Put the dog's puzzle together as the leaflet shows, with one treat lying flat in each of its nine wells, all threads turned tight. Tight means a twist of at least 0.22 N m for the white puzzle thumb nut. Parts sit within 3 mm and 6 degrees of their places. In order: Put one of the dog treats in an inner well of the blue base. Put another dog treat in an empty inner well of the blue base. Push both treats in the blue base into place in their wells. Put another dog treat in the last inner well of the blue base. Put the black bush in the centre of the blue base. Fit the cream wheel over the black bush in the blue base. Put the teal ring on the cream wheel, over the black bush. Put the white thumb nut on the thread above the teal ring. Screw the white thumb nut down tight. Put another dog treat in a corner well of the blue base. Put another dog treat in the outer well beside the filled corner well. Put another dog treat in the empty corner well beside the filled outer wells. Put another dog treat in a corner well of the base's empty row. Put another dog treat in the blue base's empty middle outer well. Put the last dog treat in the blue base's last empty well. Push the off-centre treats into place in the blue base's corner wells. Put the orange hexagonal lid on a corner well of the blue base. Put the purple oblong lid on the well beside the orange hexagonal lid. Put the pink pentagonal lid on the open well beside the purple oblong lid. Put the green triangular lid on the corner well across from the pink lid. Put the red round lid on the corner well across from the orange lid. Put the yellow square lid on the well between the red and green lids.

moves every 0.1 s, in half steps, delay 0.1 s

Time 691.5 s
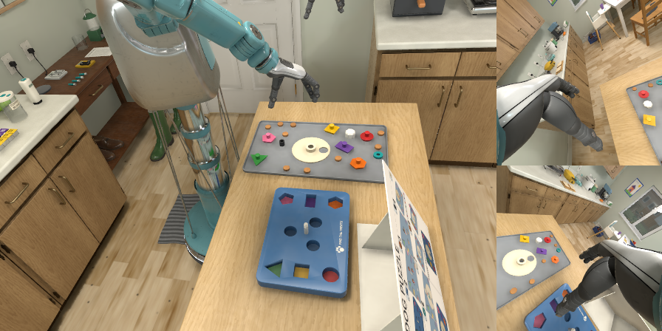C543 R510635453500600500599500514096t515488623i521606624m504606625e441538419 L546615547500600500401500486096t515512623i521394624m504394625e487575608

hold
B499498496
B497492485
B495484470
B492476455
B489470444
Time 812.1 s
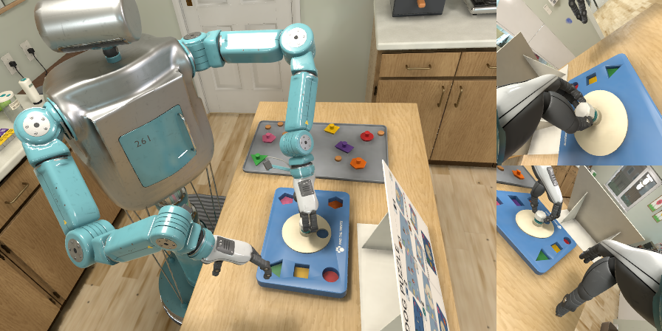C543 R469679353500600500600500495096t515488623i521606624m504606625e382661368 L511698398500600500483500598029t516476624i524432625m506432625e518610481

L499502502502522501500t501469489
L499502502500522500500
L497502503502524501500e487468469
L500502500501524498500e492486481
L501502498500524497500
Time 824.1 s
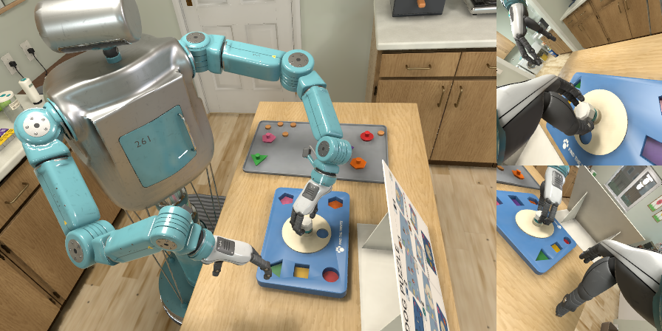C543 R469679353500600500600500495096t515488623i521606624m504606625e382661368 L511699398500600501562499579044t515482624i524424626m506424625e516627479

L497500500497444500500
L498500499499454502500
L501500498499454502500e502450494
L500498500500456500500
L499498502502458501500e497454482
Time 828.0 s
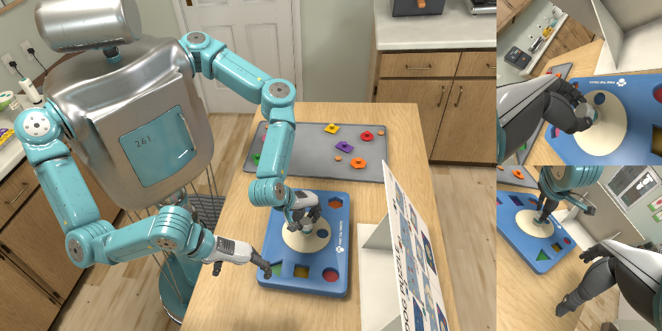C543 R469679353500600500600500495096t515488623i521606624m504606625e382661368 L511699398500600500417500445029t515477624i525433626m506432625e502632453

L500500500499608502500t504468489m500514495e551470570
L500500500499608502500i496518494
L500500500500608500500
L499500502500608500500e535470577
L499500502502608501500
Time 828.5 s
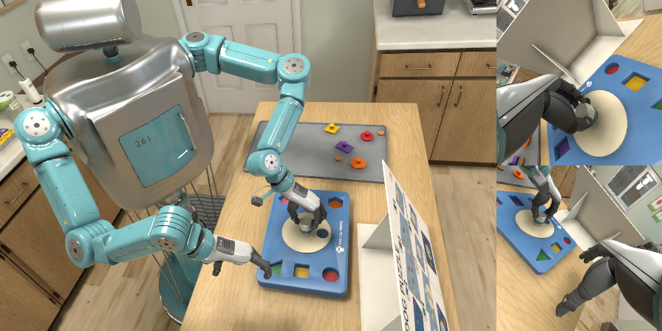C543 R469679353500600500600500495096t515488623i521606624m504606625e382661368 L511699398500600500408500539029t516477624i525433626m506433625e514625472

L500502503502606501500
L500502503500600503500e513464541
L500500503499576502500
L502500501499550502500
L502502501502538501500
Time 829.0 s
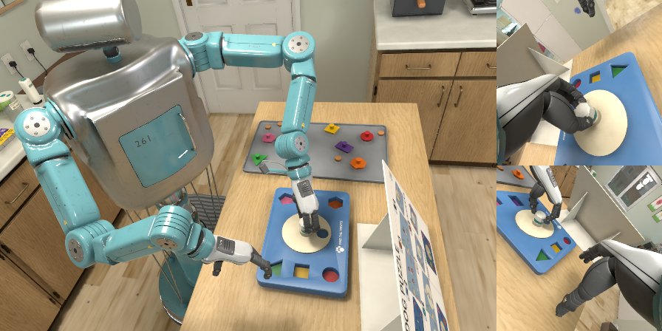C543 R469679353500600500600500495096t515488623i521606624m504606625e382661368 L511699398501600500474500597029t516476624i524433626m506432625e519616485

L500502503502536501500
L500502503502534501500
L502502501502534501500
L502502501502536501500e500516503
L502500501500538500500
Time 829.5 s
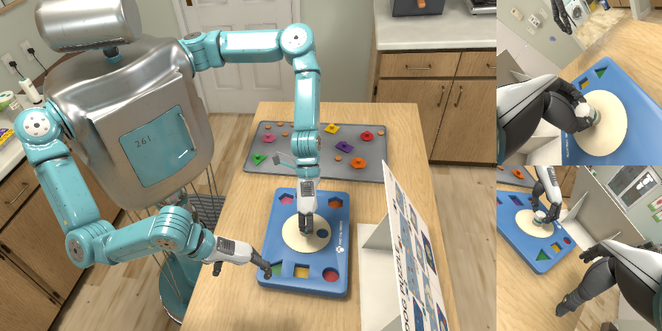C543 R469679353500600500600500495096t515488623i521606624m504606625e382661368 L511699398500600500508500600029t516476624i524433626m506432625e518609481

L502500501500540500500t502468489e502564523
L502500501502540501500
L502500501502542501500e494556501
L502502501501562498500
L503500503500584500500
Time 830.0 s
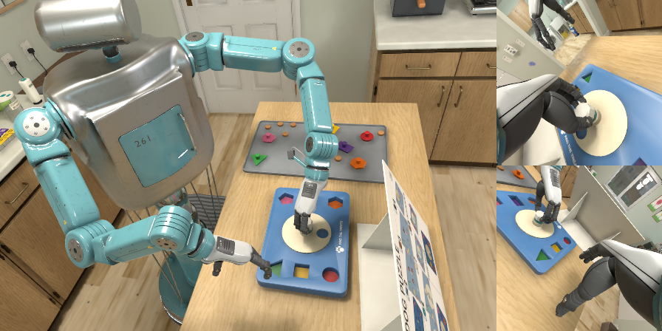C543 R469679353500600500600500495096t515488623i521606624m504606625e382661368 L511699398500600500544500590029t516476624i524433626m506432625e518623484

L502500501499570502500
L502500501500532500500
L500500500501508498500
Lt501469489i497520493
hold
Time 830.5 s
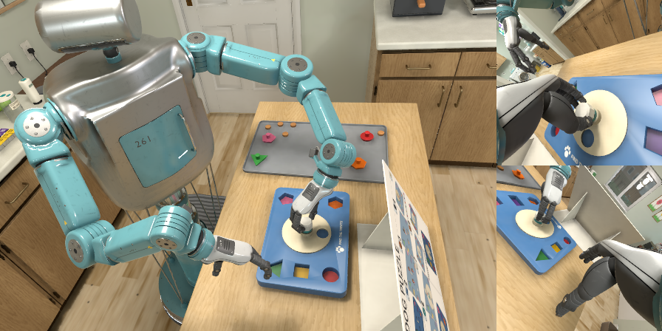C543 R469679353500600500600500495096t515488623i521606624m504606625e382661368 L511699398500600500578500562029t516476624i524433626m506432625e515629476

Lt500479494i498513496m500510496
Lt500495499i499503499m500502499
Lt501501500i500499500m500499500
Lt501501500i500498500m500499500
Lt500501500i500498500m500498500
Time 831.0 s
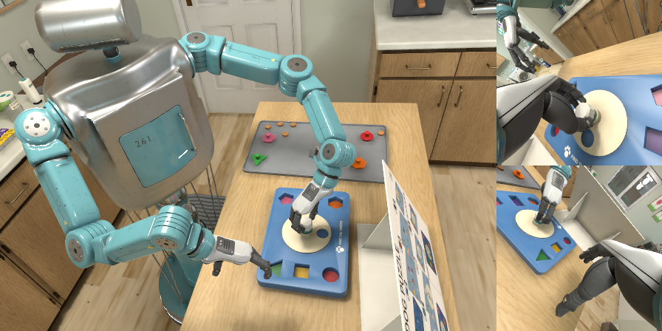C543 R469679353500600500600500495096t515488623i521606624m504606625e382661368 L511699398500600500578500563032t516478624i525431626m505431625e515629476

Lt500502500i499498500m500498500
Lt500506500i499492500m500493500
Lt499505500i499492499m501493500
Lt499503500i500496499m501496500
Lt499500500
L500500500500488500500m500501500
